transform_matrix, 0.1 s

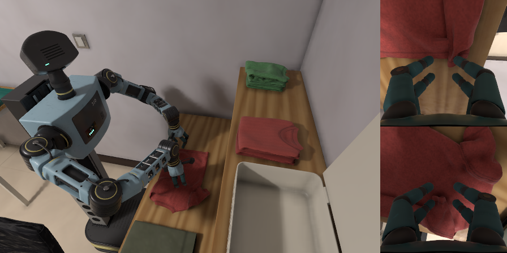R 482 -50 51, 15 -1 -99, 34 -94 6, 34, tips 18 -25 131, 19 25 131, -19 25 131, -19 -25 131. L 429 188 46, 11 5 -99, -99 8 -10, 34, tips 18 25 131, 19 -25 131, -19 -25 131, -19 25 131. Base. Camera 663 -604 921, -15 72 -67, 99 16 -5
right matrix: 0.930 0.337 0.145 0.482 0.343 -0.939 -0.011 -0.050 0.133 0.060 -0.989 0.051; gripper: 0.034; thumb: 0.018 -0.025 0.131; index: 0.019 0.025 0.131; middle: -0.019 0.025 0.131; ring: -0.019 -0.025 0.131
left matrix: -0.079 -0.991 0.109 0.429 -0.995 0.085 0.046 0.188 -0.055 -0.105 -0.993 0.046; gripper: 0.034; thumb: 0.018 0.025 0.131; index: 0.019 -0.025 0.131; middle: -0.019 -0.025 0.131; ring: -0.019 0.025 0.131
base: 0.000 0.000 0.000

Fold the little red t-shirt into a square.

right matrix: 0.925 0.335 0.178 0.497 0.343 -0.939 -0.016 -0.054 0.162 0.076 -0.984 0.067
left matrix: -0.078 -0.986 0.147 0.444 -0.997 0.080 0.009 0.186 -0.020 -0.146 -0.989 0.063
